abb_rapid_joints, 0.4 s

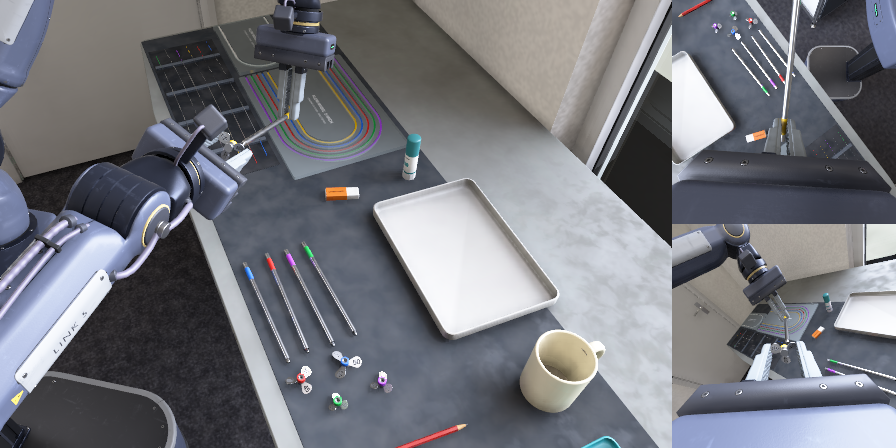R joints 8 66 74 93 -60 30 -164, 453 218 295, 10 90 -42, 87 -29 -41, 35. L joints 41 31 23 67 -8 88 -115, 478 406 214, -4 -42 -91, -100 10 0, 7. Torso joints 523. Camera 690 -293 777, -12 65 -75, 98 20 1
T_ROB_R: MoveAbsJ [8.1,65.9,74.4,92.5,-59.7,29.7,-164.3], vmax, fine, tool0;
T_ROB_R: g_MoveTo 35.2;
T_ROB_L: MoveAbsJ [41.3,31.3,23.4,66.6,-8.4,87.9,-115.3], vmax, fine, tool0;
T_ROB_L: g_MoveTo 6.8;
Set_torso [522.9];

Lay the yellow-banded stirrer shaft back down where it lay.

T_ROB_R: MoveAbsJ [12.3,71.3,79.2,91.3,-54.6,31.9,-163.7], vmax, fine, tool0;
T_ROB_R: g_MoveTo 29.2;
T_ROB_L: MoveAbsJ [33.2,35.5,20.4,67.5,-12.4,79.2,-101.1], vmax, fine, tool0;
T_ROB_L: g_MoveTo 0.0;
